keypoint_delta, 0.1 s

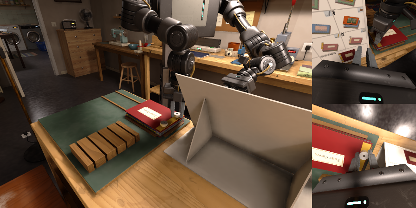R 86 355 563, 0 100 1, 97 0 -23, 24. L 226 278 543, -80 48 -35, -32 15 94, 15. Base. Camera 413, 0 48 88, 100 0 0

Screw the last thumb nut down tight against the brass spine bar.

R500500500485500479515500520 L500500500 B500500500
